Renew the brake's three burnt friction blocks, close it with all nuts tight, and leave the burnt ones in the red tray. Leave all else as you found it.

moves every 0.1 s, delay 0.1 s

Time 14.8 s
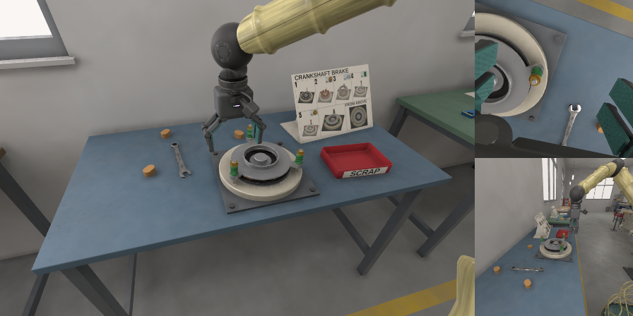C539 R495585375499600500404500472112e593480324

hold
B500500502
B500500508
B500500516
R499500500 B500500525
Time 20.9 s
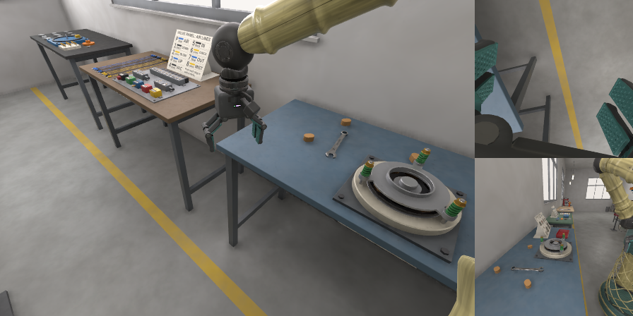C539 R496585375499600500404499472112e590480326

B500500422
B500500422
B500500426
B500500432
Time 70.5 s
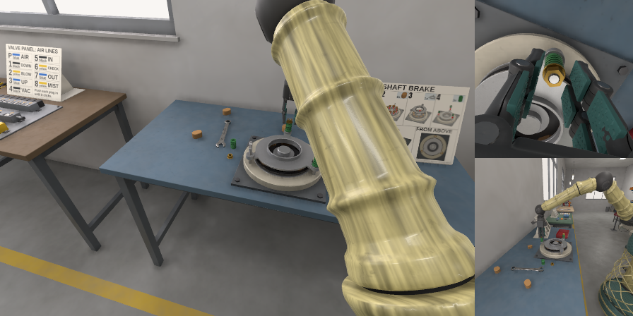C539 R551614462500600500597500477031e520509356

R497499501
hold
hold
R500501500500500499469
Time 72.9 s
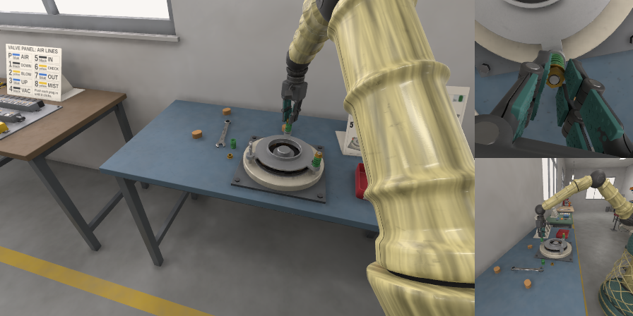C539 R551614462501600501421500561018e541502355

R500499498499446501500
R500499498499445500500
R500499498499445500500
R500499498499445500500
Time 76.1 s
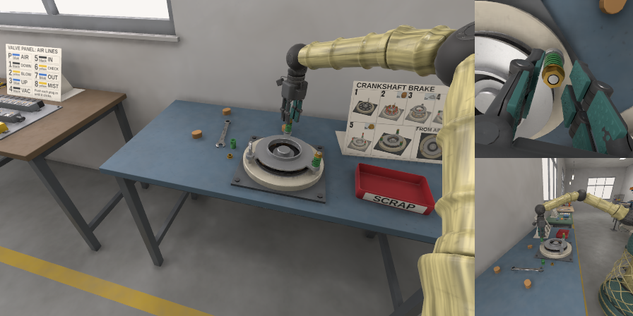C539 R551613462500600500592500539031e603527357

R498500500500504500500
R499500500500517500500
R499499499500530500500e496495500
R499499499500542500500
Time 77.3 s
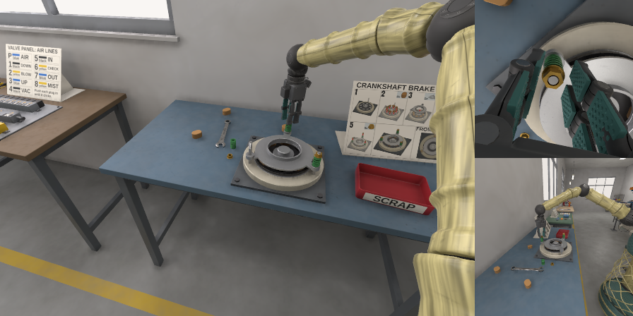C539 R551613462500600500523500403031e592516356

R499499500501555499500e483488499
R501499500501555500500
R500499499501555500500
R498499499500555500500
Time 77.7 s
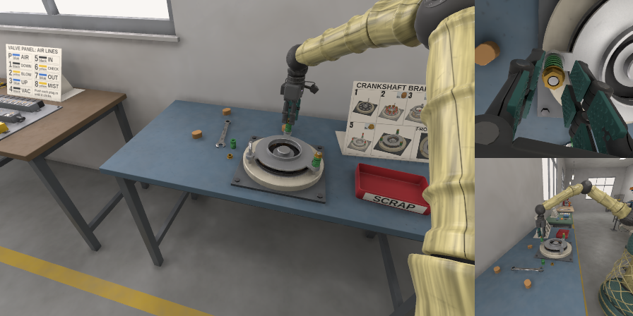C539 R551613462500600500444500417031e584511355

R498499500500555499500
R500499500500555499500
R500499500501555500500
R501499499501555500500
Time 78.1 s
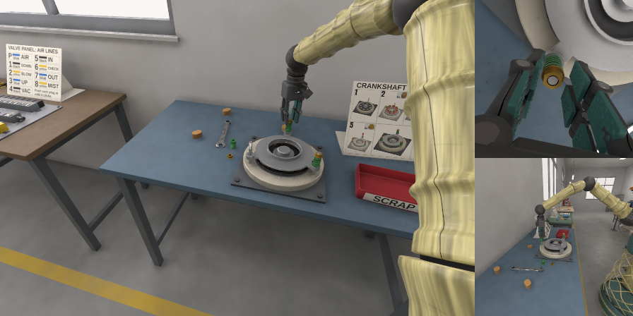C539 R551614462500600500401500485031e573506355

R500499499500555499500e473493499
R498499500500555499500
R498500500500555500500
R499500499501555500500
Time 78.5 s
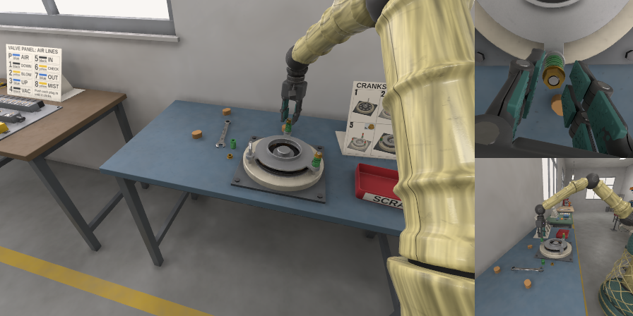C539 R550614462500600500422500563031e561502355

R500499499501555499500
R500499499500555499500
R499499500500555500500
R500500500501555500500
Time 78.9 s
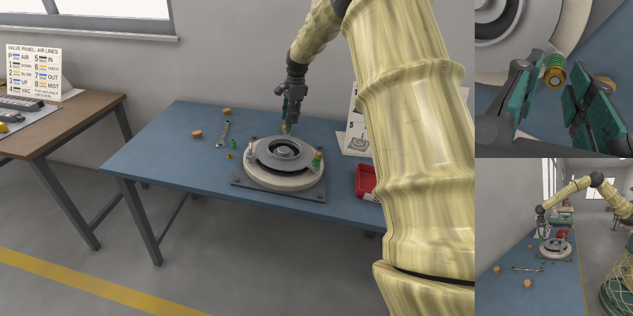C539 R551614462500600500493500600031e547501355

R500500499501555499500
R499500499500555499500e472506501
R499499500500553500500
R500499500501545500500
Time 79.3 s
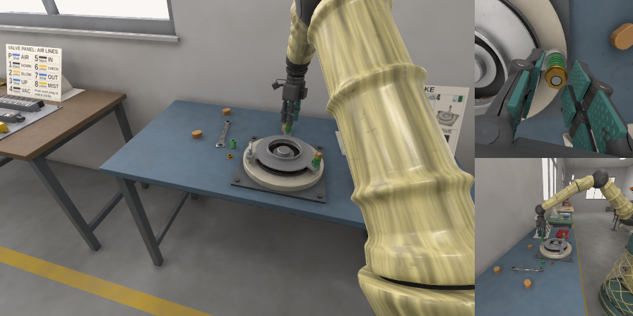C539 R551614462500600500569500573031e534504355

R500500499500534500500
R499499499500518500500
R500499500
hold
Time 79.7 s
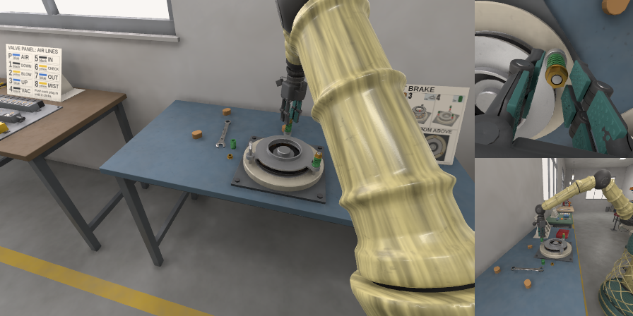C539 R550614461500600500592500539031e527506355

R500500500500500500469
hold
hold
hold
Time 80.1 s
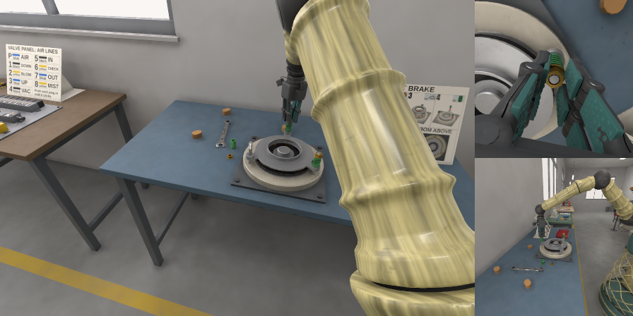C539 R551614462500600500592500538018e526506355

R498500499500496500500
R499500498500485500500
R499499498499472500500
R499499498499459500500
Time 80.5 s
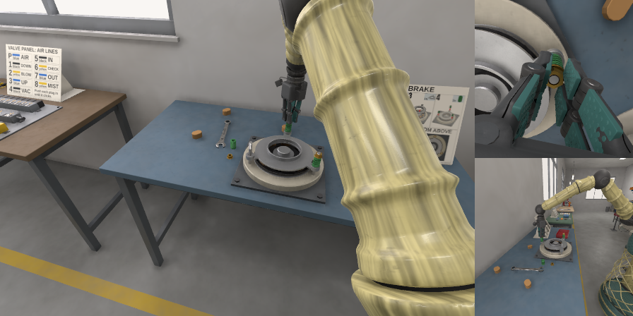C539 R551614462500600501586499552016e528505355

R499499498499450500500
R499499498499446501500
R499499498499446501500
R500499498499446501500
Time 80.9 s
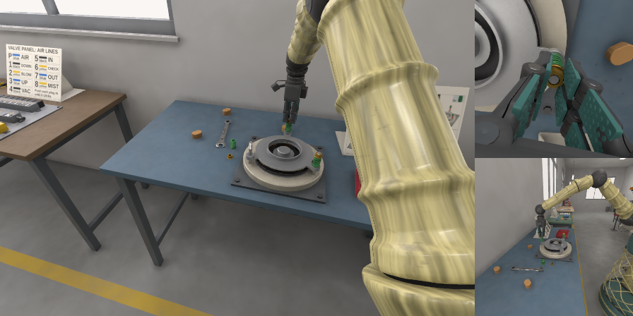C539 R551614462501600501529499596015e537503355

R499499498499446500500
R499499498498446500500e535500500
R499499498498446501500
R500499498499446501500
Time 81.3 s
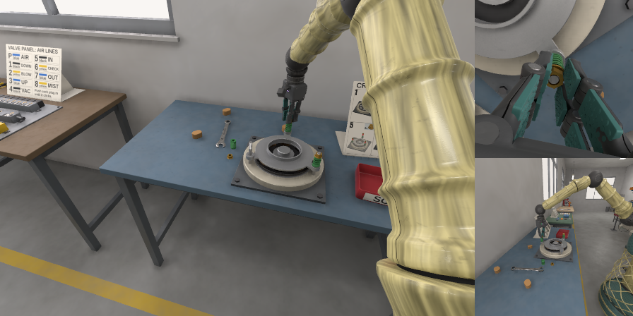C539 R551613462501600501453500588015e550501354

R500499498499445501500
R499499498499445500500
R499499498499445500500
R500499498499446501500
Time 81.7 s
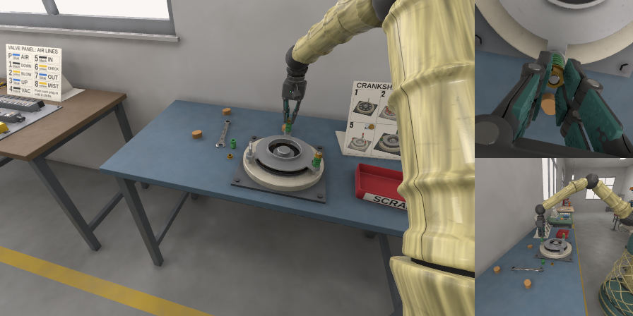C539 R551613462501600501404501527015e563502354

R500498498498446501500
R499498498499446500500e530512501
R499498498499446500500
R499498498499446501500
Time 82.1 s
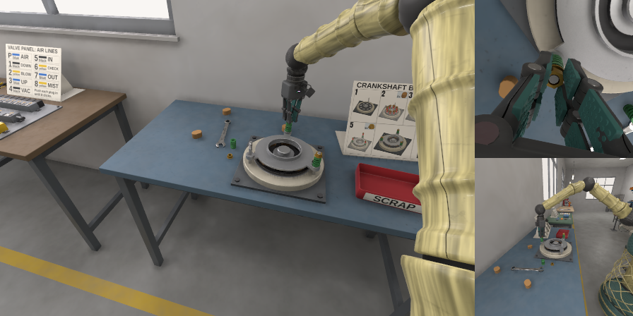C539 R551613462501600501413501450015e575506354

R499498498499445501500
R499498498499445501500
R498498499499445500500
R498498499499446500500e521515502
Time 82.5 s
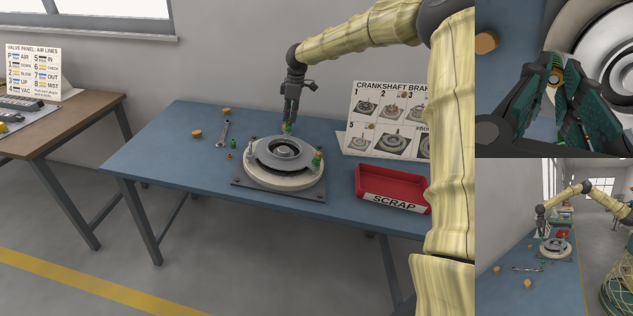C539 R551613462500600500475501403015e585511355

R498498499499446501500
R498498498499446501500
R498498498499446501500
R498498499499446501500
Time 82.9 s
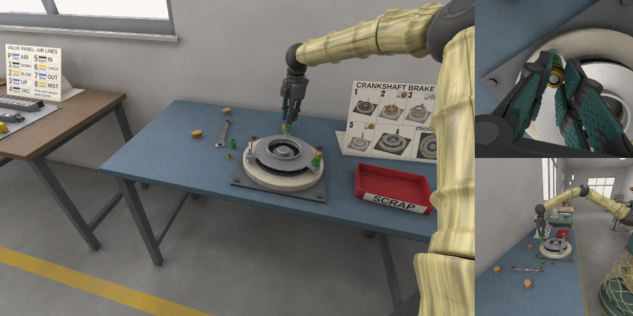C539 R550613462501600500553500415015e592517356

R498497499499446501500e516516502
R498497499499446501500
R498497499499448501500
R498499499500457500500
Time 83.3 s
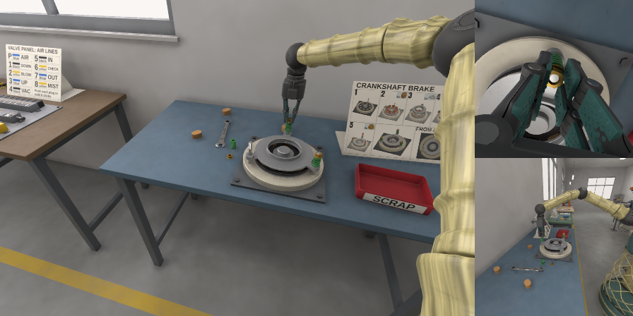C539 R550612462500600500598500479015e598523356

R498499499500467500500
R498497499500482501500
R498495499
hold
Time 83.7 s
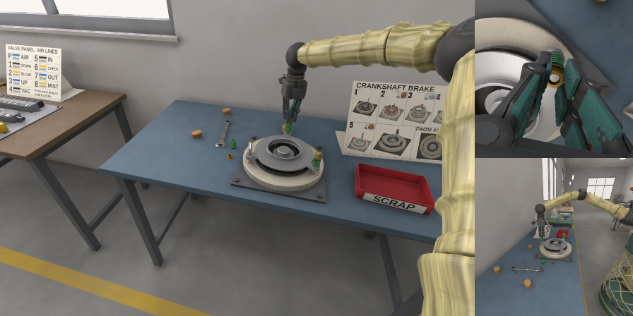C539 R550612462500600500598500519015e601525356

R498498499500500500500
R498499499
hold
R498498499
R498492499500502500500e501500499
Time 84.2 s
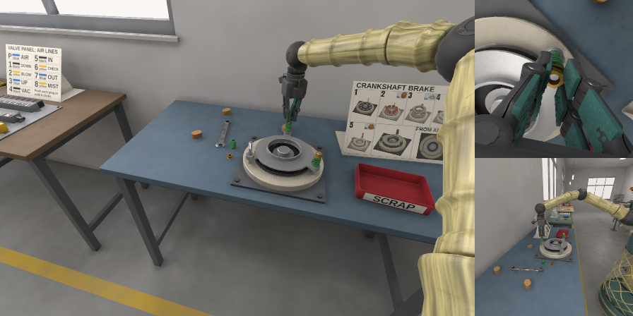C539 R550611462500600500598500519015e601525356

R496487500500504500500
R490488501500507500500
R483494504500511500500
R469498508500517500500
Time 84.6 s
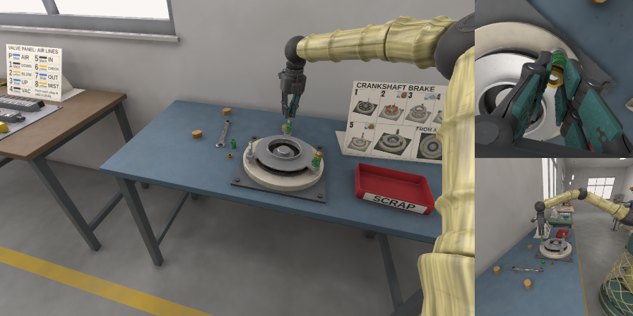C539 R548607462500600500599500512015e600524357

R458499512500521500500
R451500513500524499500
R450501513501526499500
R450504513501527500500e456506514
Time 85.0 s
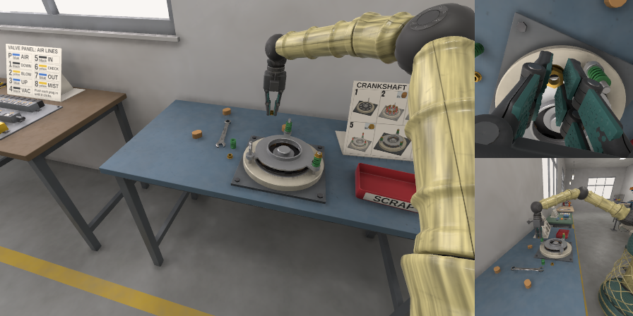C539 R530607467500600499598499479015e585523362

R451509513501529500500e456510514
R452518512501532500500
R455525511501534500500
R464533509501534500500
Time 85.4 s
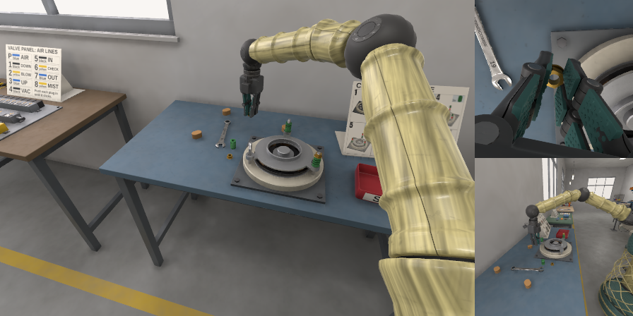C539 R509613473500600499579499438015e564527368

R472541508502534500500
R480547506501532500500
R487547503501530500500
R494542501501524500500
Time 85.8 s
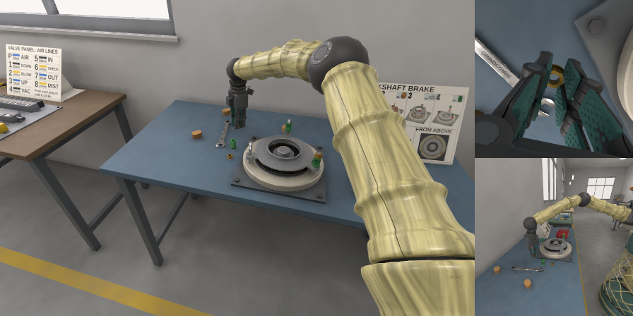C539 R498631476500600499540499408015e549537373

R498534500501518500500
R500523500501510500500
R500513500
R500505499
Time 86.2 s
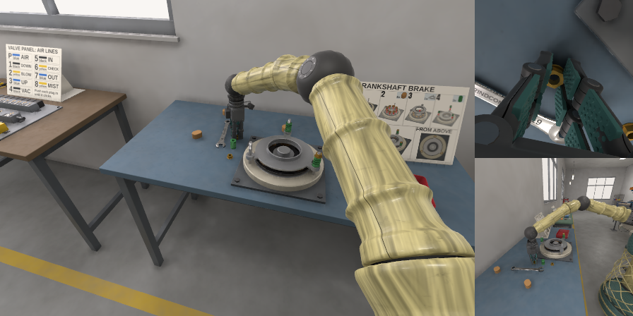C539 R497644476500600500519500402015e545544375

hold
R502501499e505503501
Re505503501
hold
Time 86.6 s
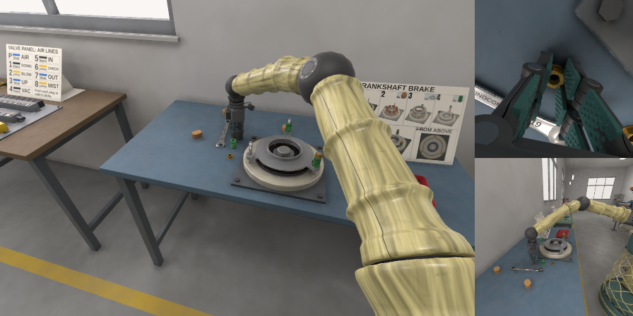C539 R497644476500600500519500402015e546544375

R499501500500500500521
R499501500
hold
hold
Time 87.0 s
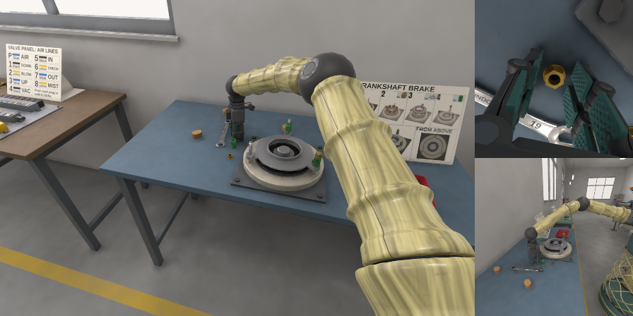C539 R497645476500600500519500402036e546545375

R500497499
R499490499
R498479500
R499463500
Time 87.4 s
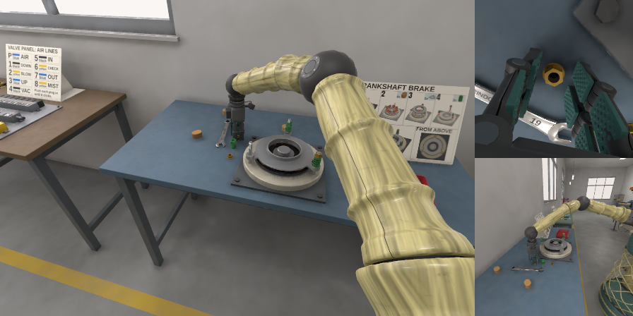C539 R497642476500600500519500402036e546544375

R499450500
R500444499
R501445499500501500500
R507452498499506500500
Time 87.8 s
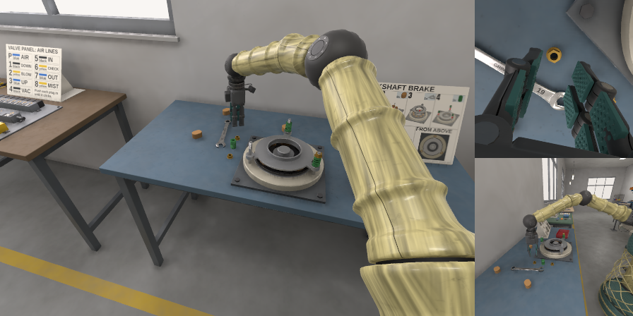C539 R497621476500600501519501402036e547534372

R516463496499513500500
R532478492500524500500
R545490488500533500500e533475488
R552497486500538500500
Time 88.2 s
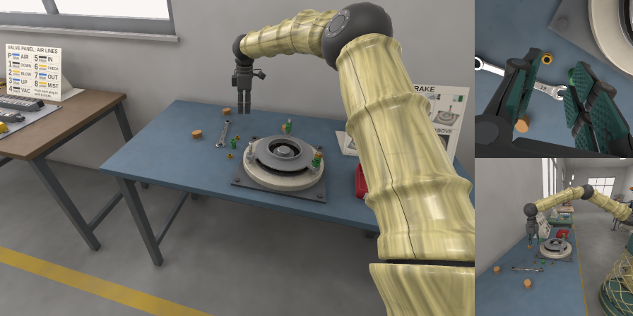C539 R507608474500600500492500400036e552523367

R554499486500540500500
R554499485500540500500
R554498485500540500500
R554499485499540499500
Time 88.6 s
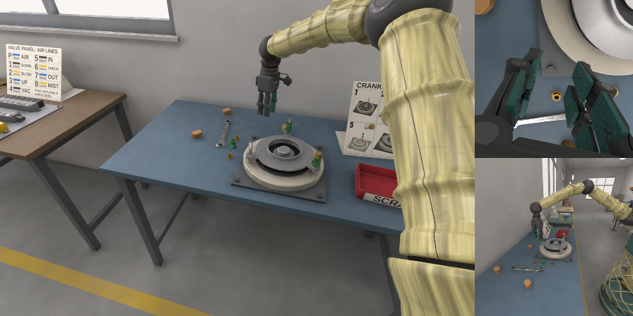C539 R530608468499600501438500422036e566513361

R550501486499537499500
R538506489500528499500e516491490
R525511493500519500500e511498496
R512521497500509500500e504505503
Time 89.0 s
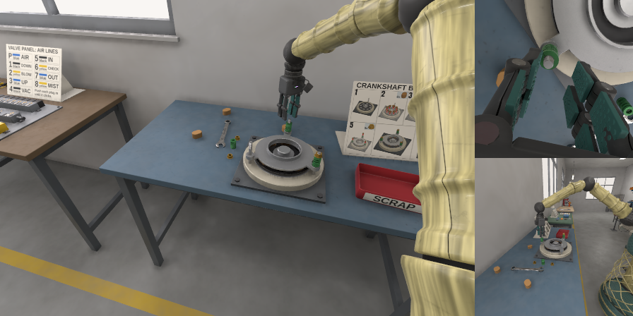C539 R549609463500600500408500460036e575506355

R502527499e499510507
R499526500500500499500e498511508
R499518500
R500509499500500500500
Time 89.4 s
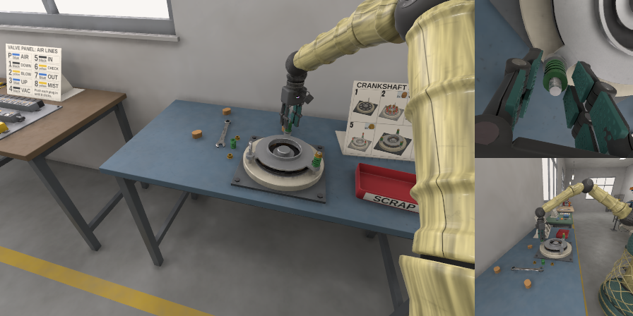C539 R551620462500600500406500465036e576509356

R499503499500500500464
R498499500
hold
hold
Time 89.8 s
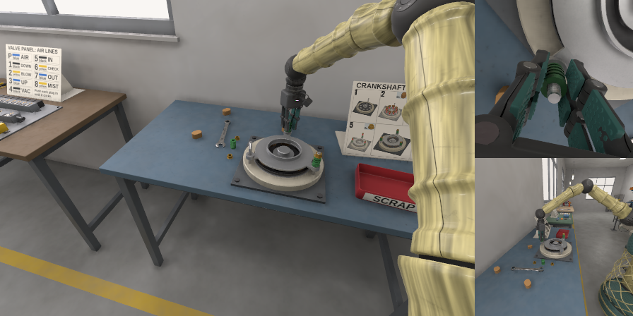C539 R551622462500600500406500465022e575510358

hold
hold
R499491500
R499482500
R499469500
